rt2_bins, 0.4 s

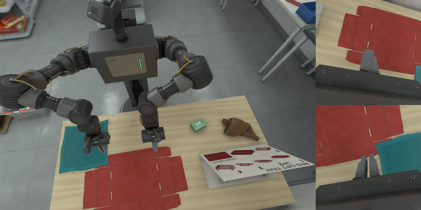R 564 -182 182, 39 0 -92, -1 -100 0, 7. L 603 92 193, 57 1 -82, 0 -100 -1, 0. Base. Camera 756 98 995, -45 5 -89, 15 99 -2

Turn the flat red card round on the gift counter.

0 137 131 97 128 147 128 255 155 114 94 128 128 128 255 128 128 128
